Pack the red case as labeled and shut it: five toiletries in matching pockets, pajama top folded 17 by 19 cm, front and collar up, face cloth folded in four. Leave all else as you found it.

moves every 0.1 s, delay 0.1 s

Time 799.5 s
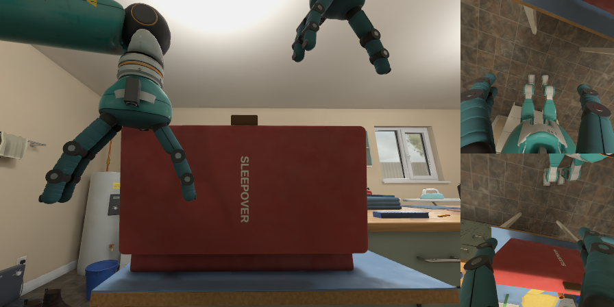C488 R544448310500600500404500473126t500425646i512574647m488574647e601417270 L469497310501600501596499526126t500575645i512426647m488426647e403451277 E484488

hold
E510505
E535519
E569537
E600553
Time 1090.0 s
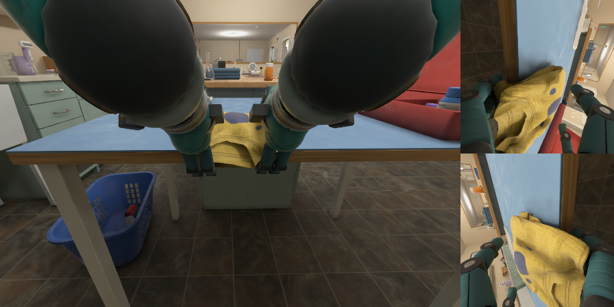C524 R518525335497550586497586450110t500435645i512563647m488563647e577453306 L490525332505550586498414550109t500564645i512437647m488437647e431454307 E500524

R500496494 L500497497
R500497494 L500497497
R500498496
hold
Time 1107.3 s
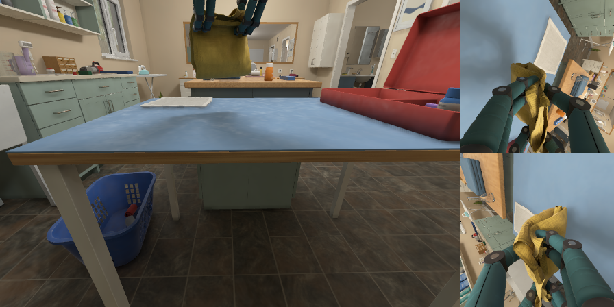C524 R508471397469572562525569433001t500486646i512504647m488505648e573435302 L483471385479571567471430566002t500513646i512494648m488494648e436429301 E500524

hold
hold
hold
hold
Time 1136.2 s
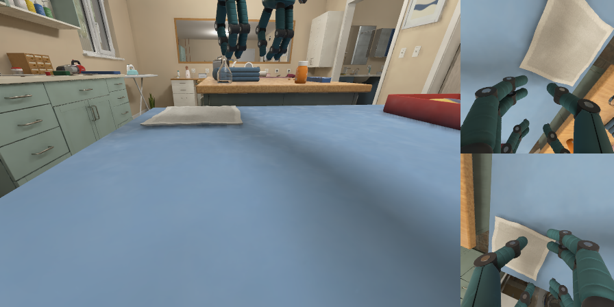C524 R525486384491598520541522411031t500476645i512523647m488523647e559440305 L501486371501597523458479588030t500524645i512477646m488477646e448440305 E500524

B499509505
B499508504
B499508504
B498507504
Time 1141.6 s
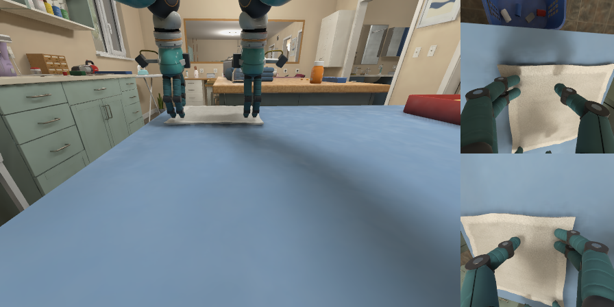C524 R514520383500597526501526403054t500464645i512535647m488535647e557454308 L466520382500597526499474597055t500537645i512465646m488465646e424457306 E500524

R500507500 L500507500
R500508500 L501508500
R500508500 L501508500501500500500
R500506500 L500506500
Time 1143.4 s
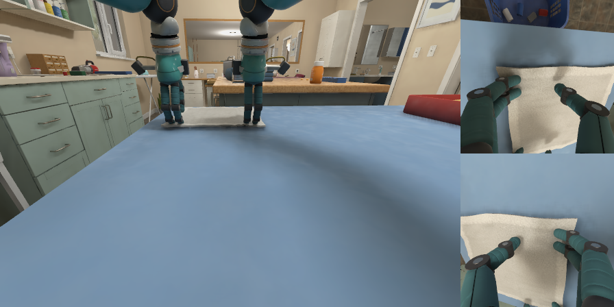C524 R514523374500596527501527404053t500464645i512534646m488534646e566450307 L467523373500596527499473596053t500537645i512466647m488466646e415457303 E500524

R501504477e512489497 L499503476
R500504476 L499504476i500494500m500494501
R500504476i500505500 L500504477m500494501
R501504476 L500503477e490494495
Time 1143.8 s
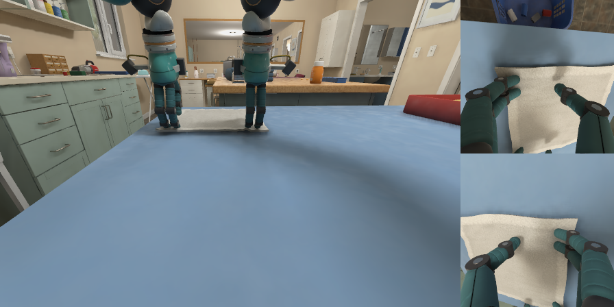C524 R514523364499596526501526404054t500464645i512535647m488535647e571445305 L467523363500596527499473596055t500537645i512464646m488465647e409455301 E500524

R501503476m500506500 L500503476i500496501
R501503476i500505501 L499503476m500494501
R501503476 L499504476
R501503477m500505501 L499504477i500498501
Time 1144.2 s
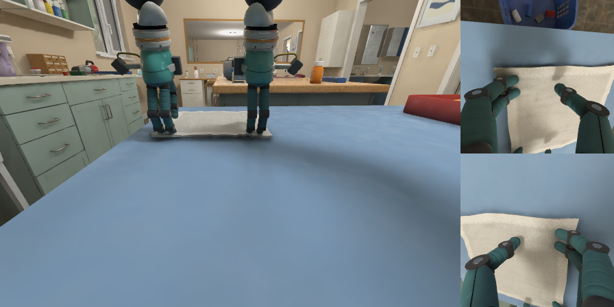C524 R514523354499596526501526404055t500464645i512536646m488536646e576442304 L467523354500596527499473596056t500537645i512463647m488464647e405453298 E500524

R501503480 L499504480
R501503484 L500504484
R501504489 L500504489i500498500m500495500
R501504493 L499504493
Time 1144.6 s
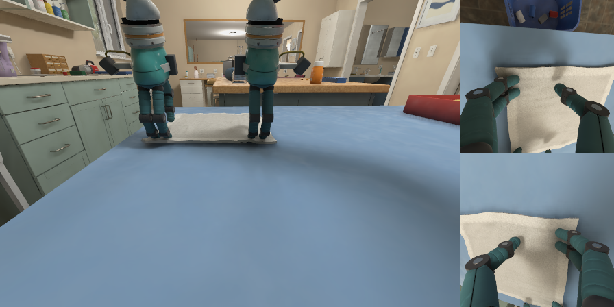C524 R514523347499596526501526404056t500464645i512537647m488537647e578440303 L467523346500596526499474596055t500537645i512464647m488464647e402452297 E500524

R501504496m500503500 L499504496
Ri500503500 L499503498
hold
Rm500503501
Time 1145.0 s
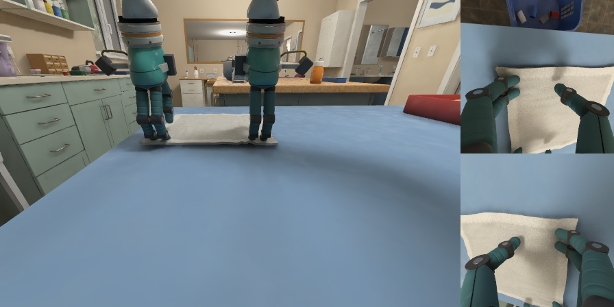C524 R514523346500597526501526403055t500464645i512536646m488536646e578440303 L467523345500597526499474596055t500537645i512464647m488464646e402452297 E500524

hold
R501501499i500503501 L500501500
R501499500499500500500m500503501 L500499500499499500500
R500494501i500502501 L500494501498500500500
R500489503498500500500 L500489503498500500500m500498500
R500487510495500500500i500499500m500499500 L499487509496500500500i500501500m500501500
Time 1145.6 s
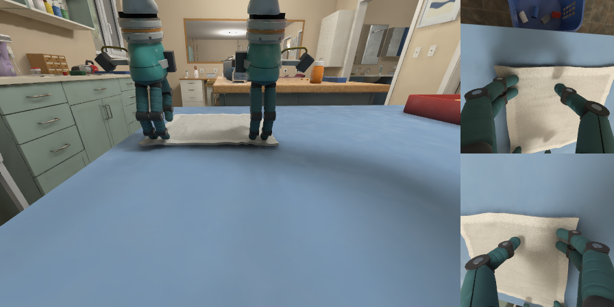C524 R514520346499597524501524403058t500464645i512539647m488539647e578439302 L467521345500597524498476597058t500537645i512462647m488460647e402451297 E500524

R500489516493500499500i500497499m500497499 L499489515493500500500i500502500m500504500
R500494521492500499500 L499493521491500500500
R499496524491500500500 L500496524491500500500
R500497526490500500500 L500497525491500500500
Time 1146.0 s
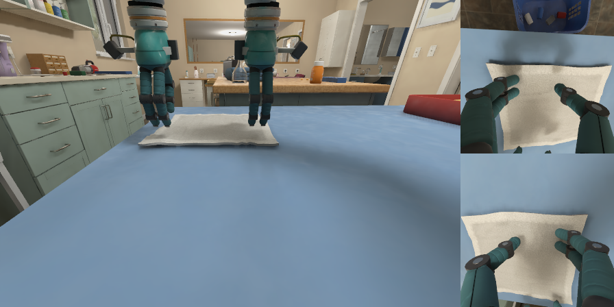C524 R514517354500599512501512401055t500464645i512536647m488536646e573442304 L467517353500599512498488599056t500537645i512464647m488463647e409451300 E500524

R500497525491500500500 L500497524491500500500
R500498521493500500500 L499498520492500500500
R499498517495500500500 L499499516494500500500
R500499511496500500500 L500499511496500500500
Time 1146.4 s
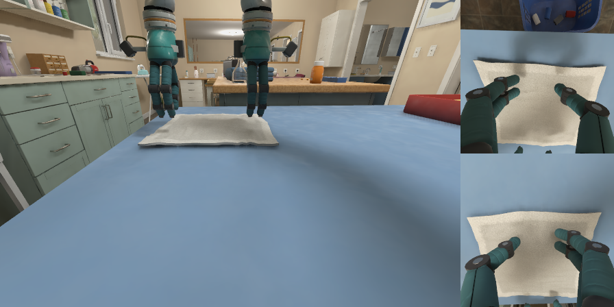C524 R514516363500600500502500400055t500464645i512536646m488536646e562448307 L467516362500600500499500600056t500537645i512464647m488464647e419454304 E500524

R500500506 L500499506
R500499503
R500499501500500499500 L500500501500500501500
hold
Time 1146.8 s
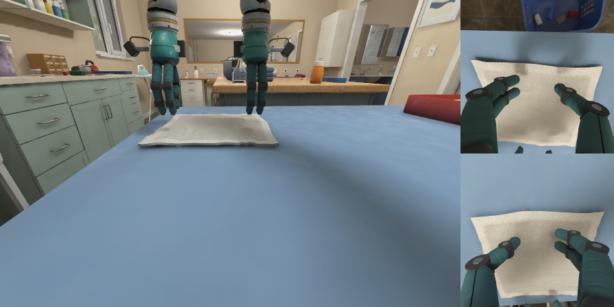C524 R514516365500600498502498400055t500464645i512536646m488536646e559450307 L467516363500600498499502600056t500537645i512464647m488464647e422454305 E500524

hold
R500502500 L499501500
R500503500 L499503500
R501505500 L500506500
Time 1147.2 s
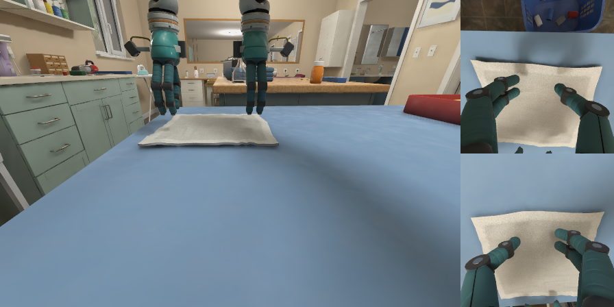C524 R514516365500600498502498400055t500464645i512536646m488536646e559450307 L467516363500600498499502600056t500537645i512464647m488464647e422454305 E500524

R501508500 L501508500
R502511499 L501510499
R502513499 L501513499
R502514500 L500514499
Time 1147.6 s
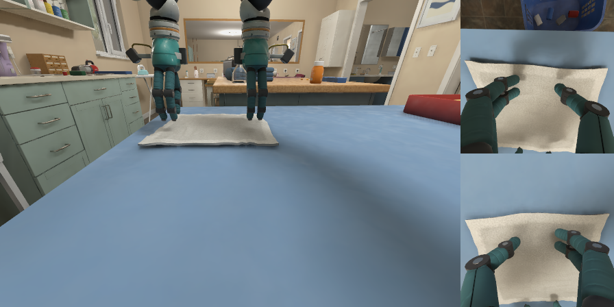C524 R515520364500600498502498400055t500464645i512536646m488536646e560451307 L467520363500600498499502600056t500537645i512464647m488464647e422456305 E500524

R501514500 L500513499
R501511499 L501511499
R501509499 L501509499
R501506500500501501500 L500506499
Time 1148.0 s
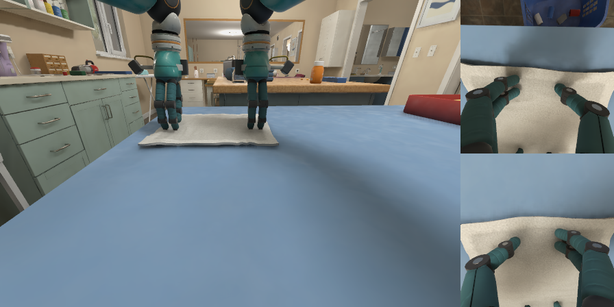C524 R515525364500600498502498400055t500464645i512536646m488536646e560455308 L467525363500600498499502600056t500537645i512464647m488464647e422459305 E500524

R501504500 L500505499m500501500
R501504500499500500500
hold
hold
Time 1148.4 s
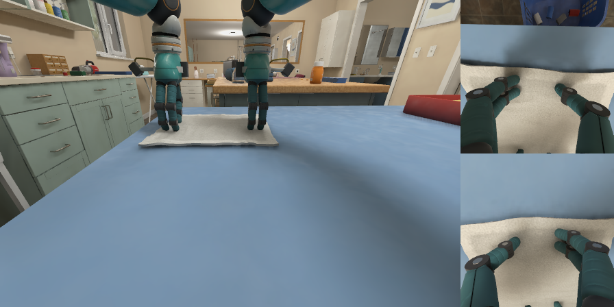C524 R515525365499600498501498400055t500464645i512536646m488536646e561455308 L467525363500600498499502600056t500537645i512464647m488464647e422459306 E500524

Rt500503500i500496500m500496500 Lt500496501i500504500m500505500
Rt500504500i500495500m500495500 Lt500495500i500505500
Li500505500m500505500
Rt500504500i500495500m500495500 Lt500495500i500505500m500505500
Rt500504500i500495500m500495500 Lt500495500i500505500m500505500
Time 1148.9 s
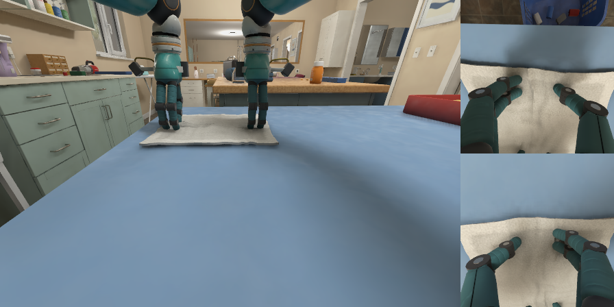C524 R515525365499600498501498400048t500466645i512532646m488532646e561455308 L467525363500600499499501600048t500534645i512469647m488468647e422459306 E500524

Rm500495500 L500504500499499500500i500505500m500505500
Rt500504500i500495500m500495500 Lt500495500i500505500m500505500
Rt500504500i500495500m500495500 L499505500499500500500t500495500i500505500m500505500
Rm500495500 Li500505500m500505500
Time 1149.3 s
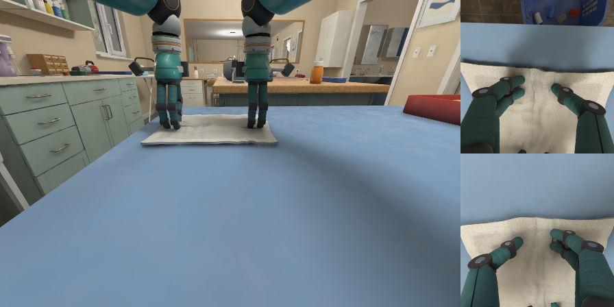C524 R515525365499600498501498400042t500469645i512528646m488527646e561455308 L467525363500600498498502600041t500531645i512473647m488473647e422459306 E500524

Rt500504500i500496500m500495500 Lt500495500i500505500m500505500
Ri500496500m500496500 Lt500495500i500505500m500505500
Rt500504500i500496500m500496500 Li500505500m500505500
Ri500496500m500496500 Lt500495500i500505500m500505500
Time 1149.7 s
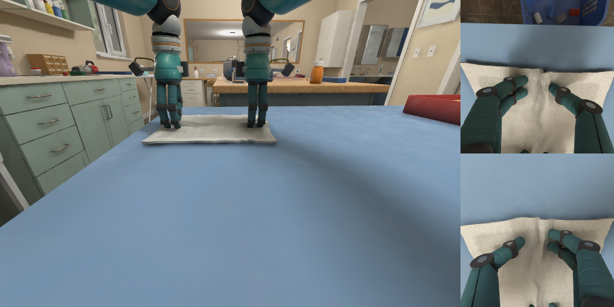C524 R515525365499600498501498400033t500472645i512523646m488522646e561455308 L467525363500600498498502600030t500526645i512479647m488478647e422459306 E500524

Rt500504500i500496500m500496500 Li500505500m500505500
Ri500496500m500496500 Lt500496500i500505500m500505500
Rt500504500i500496500m500496500 Lt500496500i500505500m500505500
Rt500503501i500496501m500496501 Lt500496500i500505500m500505500
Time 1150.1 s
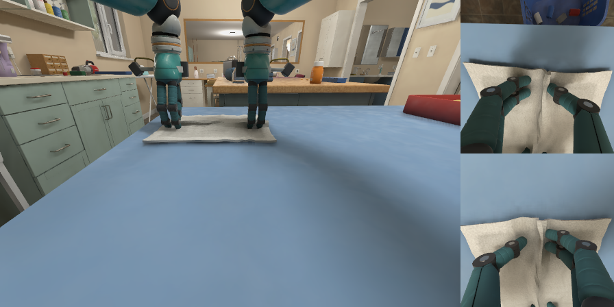C524 R515525365499600498501498400026t500476645i512519646m488518646e561455308 L467525363500600498498502600022t500523645i512483647m488483647e422459306 E500524

Rt500503501i500496501m500496501 Lt500496500i500506500m500505500
Rt500504500i500496500m500495500 Lt500495500i500506500m500505500
Rt500505500i500495500m500494500 Lt500501500i500506500m500506500
Rt500505500i500494500m500493499 Lt500501500i500507499m500506500
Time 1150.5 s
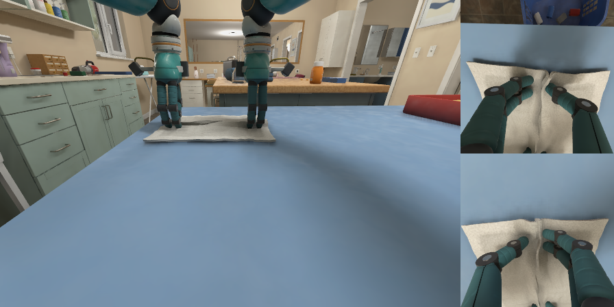C524 R515525365499600498501498400019t500479645i512515647m488515647e561455308 L467525363500600498498502600017t500521646i512487648m488487647e422459306 E500524

Rt500505500 Li500507499m500506499
Rt500505500i500495500m500493499 Li500507499m500507499
Rt500499500i500494500 L499505501i500506499m500506499
R501505500t500498500m500494499 Li500506500m500505500
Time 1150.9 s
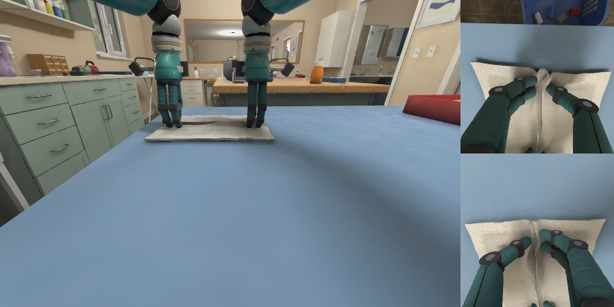C524 R515525365499600498501498400011t500483645i512511647m488511647e561455308 L467525363500600498498502600012t500522645i512493647m488492647e422459306 E500524

Ri500494500m500494500 Li500505500m500505500
Ri500494500 Li500505500m500505500
Ri500494500m500494500 Li500502499m500503500
Ri500494499m500493499 Lt500491498i500507497m500505498
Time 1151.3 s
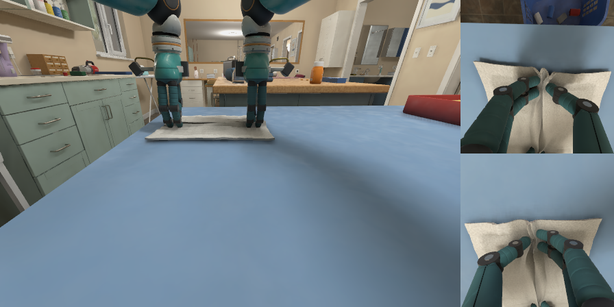C524 R515525364499600498501498400008t500480645i512505647m488506647e561455308 L467525363500600498498502600008t500522645i512497647m488497647e422459306 E500524

Rt500504499i500495498m500495498 Lt500483494i500512494m500511494
Rt500513496i500490495m500490495 Lt500478491i500516492m500514492
Rt500521492i500485492m500485492 Lt500480491i500515492m500514492
Rt500522491i500484491m500484491 Lt500481492
Ri500484491
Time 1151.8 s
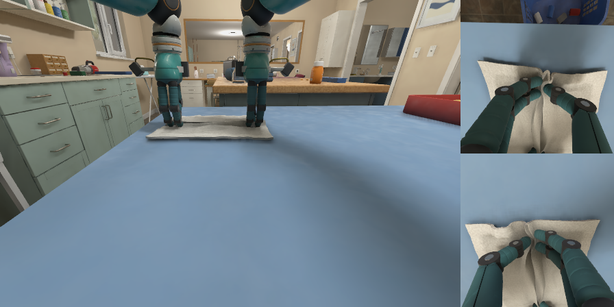C524 R515525364499600498501498400003t500483645i512503647m488503646e561455308 L468525363500600498498502600000t500517644i512500645m488499645e422459306 E500524

Ri500483491
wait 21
R501501500 L498501501
R501498500 L498498501e501494500
R502495500 L498494501e499494499
R502491500 L499491500e499493499
R501489500501500500500 L499489499501500500500e498494500
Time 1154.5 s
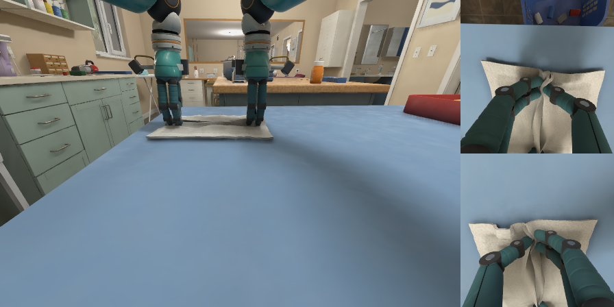C524 R515524364500600497501497400002t500483645i512503647m488503646e561454308 L467524363500600498498502600000t500517644i512501645m488499645e422457305 E500524

R500486501 L499486500
R500485500 L499485500
R500483500501501500500 L500483501
R501482499 L500482501501500500500
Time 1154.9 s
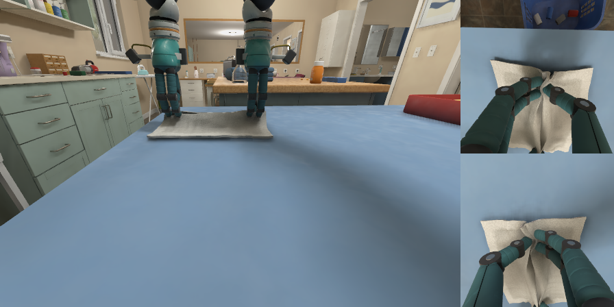C524 R515517364499600499501499400002t500483645i512503647m488503646e562449307 L467517363500600499499501600000t500517644i512501645m488499645e421454305 E500524

R501482499e500487498 L500482500
R500482500501500500500 L499482500501500500500
R500482500501501500500 L499483500501501500500
R501484499501501500500 L500484500501501500500
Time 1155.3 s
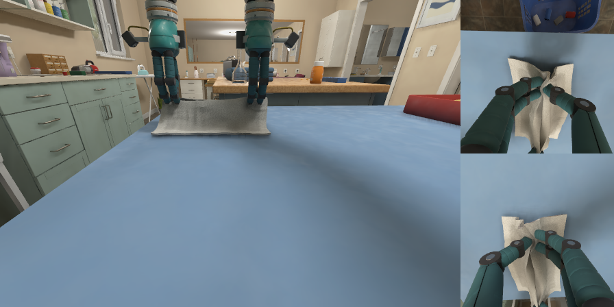C524 R515510364499600500501500400002t500483645i512503647m488502646e562445306 L467510363500600500499500600000t500517644i512501645m488499645e421451304 E500524

R501485499502501499500 L500484501502501500500
R501486498502502499500 L500486501502501500500
R502487497502503500500 L501487502502502500500
R503488495502504500500 L503488503502504500500
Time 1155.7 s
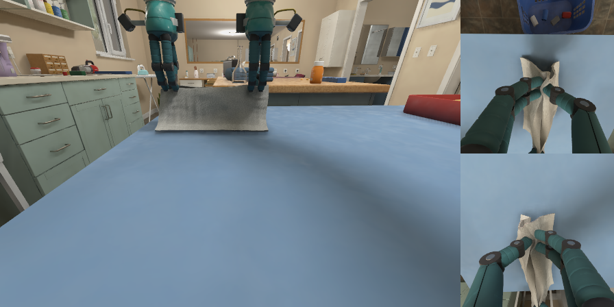C524 R515504363500600503499503400002t500483645i512503647m488502646e564441305 L467504363500600503501497600000t500517644i512501645m488499645e420447303 E500524

R504488494502506500500 L505488503503506500500
R505489493503507500500 L505489504503507500500
R505490492503508500500 L506490505503508500500
R506492491503508499500 L507492505503508500500
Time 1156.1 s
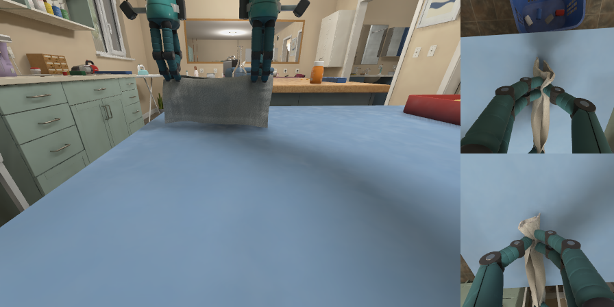C524 R517498361500600507489507401002t500483645i512502646m488502646e570435303 L469498365501600507510493599000t500517644i512501645m488500645e422445303 E500524

R506495491503508499500 L507495505503508499500
R506497490503509500500 L508498505503509499500
R507499489503510500500 L510499505504510499500
R508499487503512499500 L513499506504511499500
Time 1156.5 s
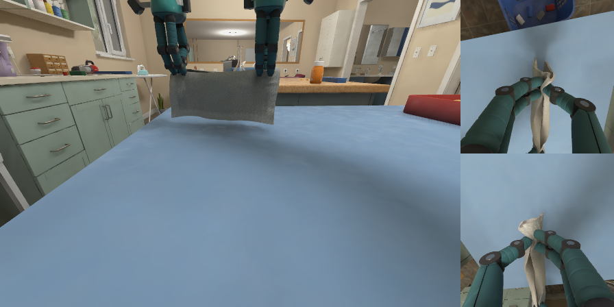C524 R520496356502599512476512404002t500483645i512502646m488502646e575431300 L473496367503599511523488597000t500517644i512501645m488500645e423444304 E500524

R509499486504513498500 L515499507504513499500
R509500485504514498500 L517500507504514499500
R509499486503514499500 L518500507504514498500
R509499486503514499500i500485492e506489493 L518500507503514498500
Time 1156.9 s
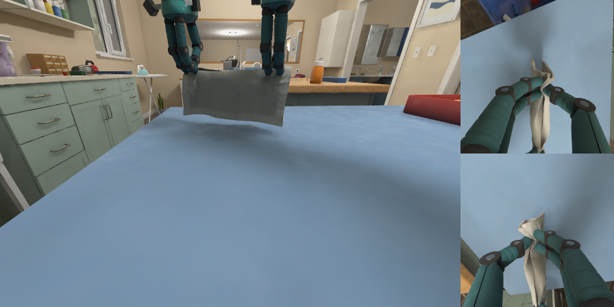C524 R524495351507598517458518411001t500483645i512501646m488502646e580427297 L480495370507598516541482589000t500517644i512501645m488501645e427445305 E500524

R507500487503514498500 L518500506503513498500
R506500488502512498500 L517499505503511498500
R505499490502510498500 L514499505502510498500m500512494
R504500493501507499500 L510500503502507499500
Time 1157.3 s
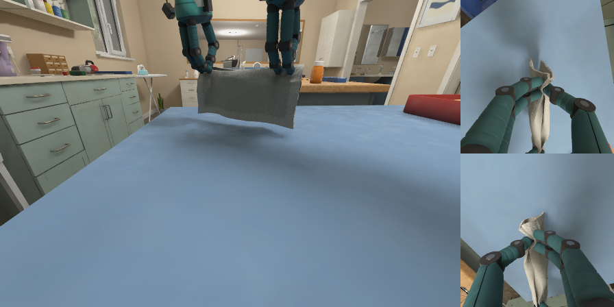C524 R526495346512597519444522420001t500483645i512501646m488502645e581424296 L487495372513597518555478580000t500516644i512501645m488501644e431446306 E500524

R502500496500505499500 L506501502501504499500
R501500498m500486493 L503500501
L501500501500501500500
hold
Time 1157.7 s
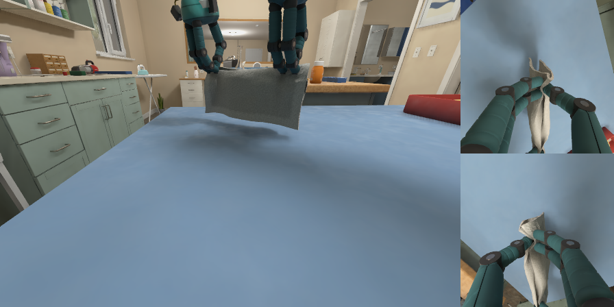C524 R528495344515597519439524425001t500483645i512501646m488502645e581423295 L490495373515597519561476576000t500517644i512501645m488501644e433447306 E500524

hold
hold
hold
hold
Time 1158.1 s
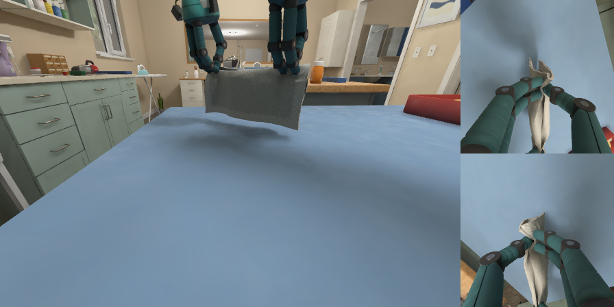C524 R528495344515597518439524425001t500483645i512501646m488501645e581423295 L490495373515597519561476575000t500517644i512501645m488501644e433447306 E500524

hold
hold
hold
hold
hold
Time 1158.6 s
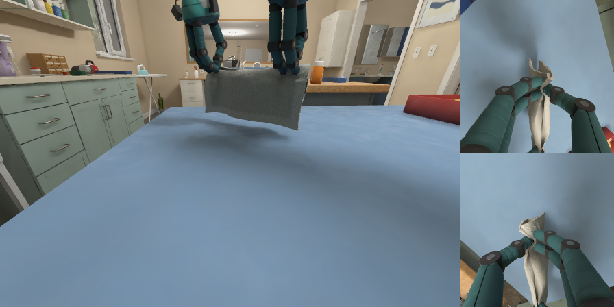C524 R528495344515597518439524425001t500483645i512501646m488501645e581423295 L490495373515597519561476575000t500517644i512501645m488501644e433447306 E500524

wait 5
R499502499501500500500 L499502498501500500500
R498505497 L498505496
R497506496 L497507495
R497507495 L496507495501500499500
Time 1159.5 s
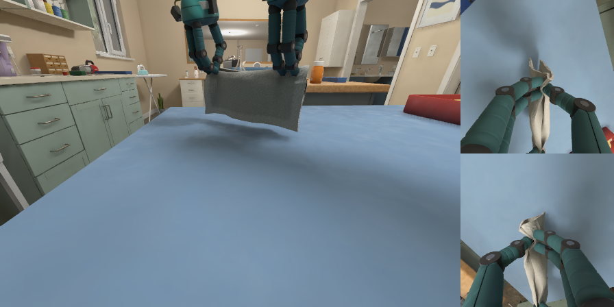C524 R527496343515597519439525425001t500483645i512501646m488501645e581423295 L490496373515597519561475575000t500517644i512501645m488501644e431447306 E500524

R496507495501501499500 L496507495
R495507494 L495507494
R494507493501500499500 L494507493
R494507491 L493507492501500499500
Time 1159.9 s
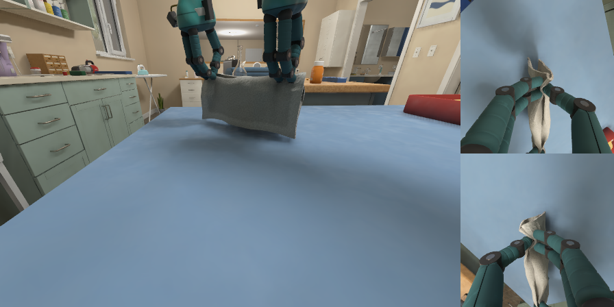C524 R525499341516597520439526425001t500483645i512501646m488501645e579424296 L488499370516597520561474575000t500517644i512501645m488501644e425449305 E500524

R492507490501500500500 L492507491
R491507489 L491508489501500499500
R490508488501500499500 L490508488
R490508487 L489507488501500499500
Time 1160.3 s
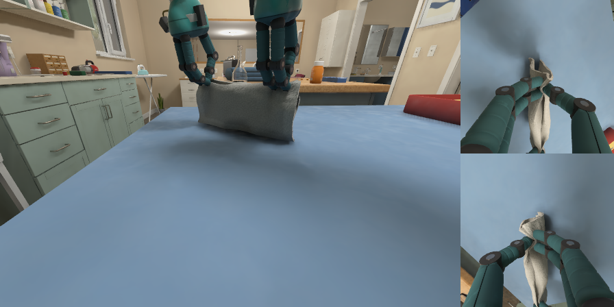C524 R522503336517596522439527426001t500483645i512501646m488501645e577424297 L484503366517596522560472575000t500517644i512501645m488501644e417450303 E500524

R490508487501500499500 L490508488
R490508488 L491509488501500499500e483499493
R491509489501501499500 L491509488
R491510489e487497501 L491509489501500499500
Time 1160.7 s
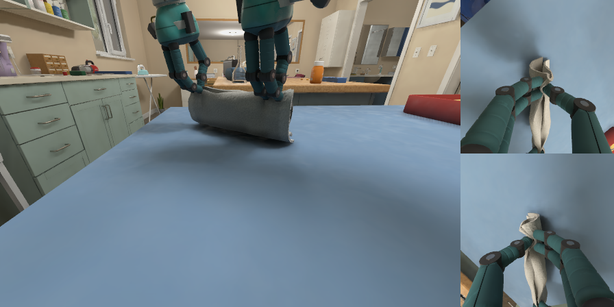C524 R517506331518596523440529426001t500483645i512501646m488501645e573424298 L480506360518595524560470574000t500517644i512501645m488501644e410450300 E500524

R491511489501500499500e488500502 L490511489501500499500
R491511489e488503503 L491512489501500499500
R492513489501500499500 L491513489501501499500
R492512489502500499500 L491512490502500498500
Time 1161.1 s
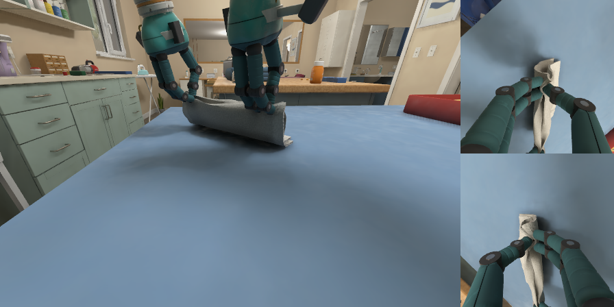C524 R513511326520595524440531427001t500483645i512501646m488501645e567424299 L476511356520595525560468574000t500517644i512502645m488501644e403452297 E500524

R491512489502500499500 L491512489
R491511490502500499500 L492511490501500499500
R492510490501500499500 L492510490501500499500
R493509490501500499500 L492510490502501499500
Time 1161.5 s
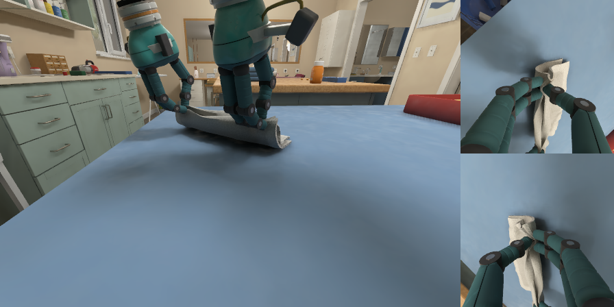C524 R510516322521594527441535427001t500483645i512501646m488501645e562426300 L473516351522594527559465573000t500517644i512502645m488502644e397454294 E500524

R492508490501500499500 L492508491502500498500
R493507491501501499500 L493507491
R493506491502501499500 L493506491501500499500
R493506491502500499500 L493506491501501499500
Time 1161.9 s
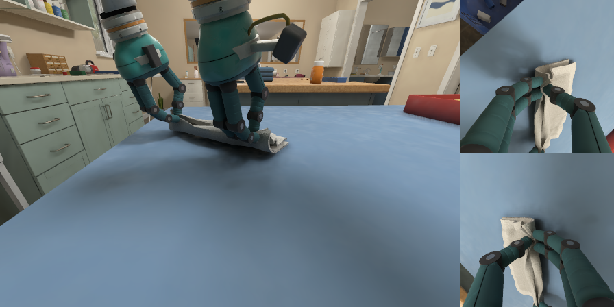C524 R507519318523593529441537428001t500483645i512501646m488501645e556427300 L470520347523593529558463572000t500517644i512502645m488502644e393455290 E500524

R493505492 L493505492501500499500
R493505492501500499500 L494504492502500499500
R494504492501500498500 L494504492502500499500i500513493
R494503493 L494504493501500499500
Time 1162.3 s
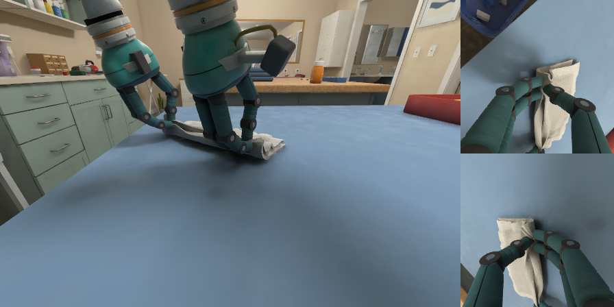C524 R503522314525592531442539429001t500483645i512501646m488501645e551428300 L467522343525592531558460571000t500517644i512502645m488502644e388455287 E500524

R496502496501500500500 L496502496
hold
hold
hold
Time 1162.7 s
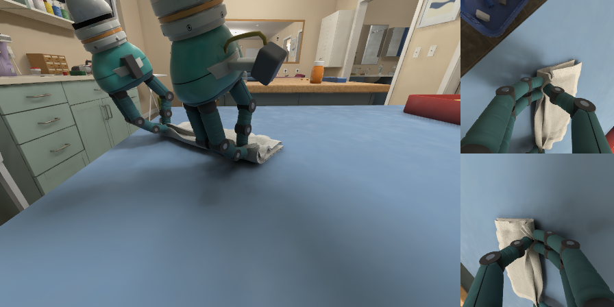C524 R502523313525591532442540429001t500483645i512501646m488501645e549428300 L465523342526591532558459571000t500517644i512502645m488502644e387456286 E500524

R500500499500500499500
R500500499499500499500t500514494i500493495m500494496 L499500500t500487494i500505496m500504497
Rt500504498i500508499m500508500 L499500500499500500500t500496499i500490501m500489501
R500500499t500497500i500518500m500518501 L499500500t500503501i500481502m500480502
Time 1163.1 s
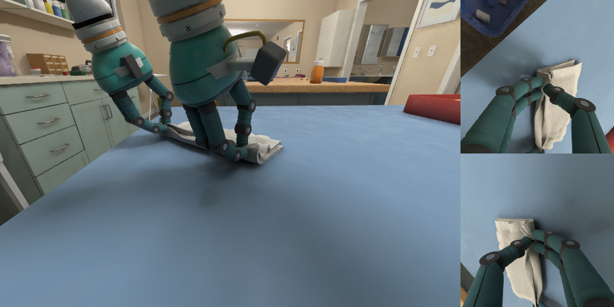C524 R502523313526591531443540429001t500483645i512501646m488501645e549428300 L465523342526591532558459571000t500517644i512501645m488501644e387456286 E500524

R499500498499501501500t500495501i500519501m500519502 L499499499499500501500t500505502i500479502m500479502
R498500497498500502500t500494501i500518501m500517501 L498500498498500502500t500507502i500482501m500483501
R497500497496500503500i500508501m500508501 L497500496496501503500t500504500i500492500m500493500
R496501496495500504500t500499500i500502500m500502500 L496501495495500504500t500501500
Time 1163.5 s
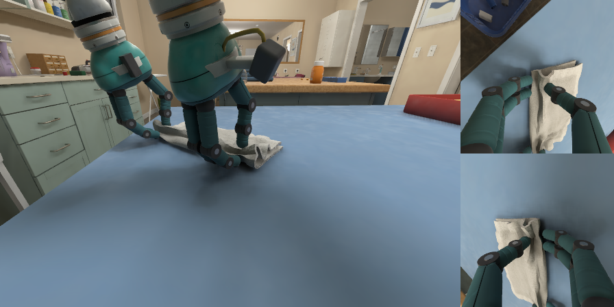C524 R502523312524593529442538428025t500479645i512521646m488520647e551429301 L464523341524593529558463572024t500521646i512480647m488480646e388455286 E500524

R495501495495500504500i500498500 L496501495495500504500i500501500m500501500
R495500493494500505500m500498500 L495501494494500505500
R495500494494500505500 L495500493494500505500
R495501494494500505500e507501501 L495500493495500504500
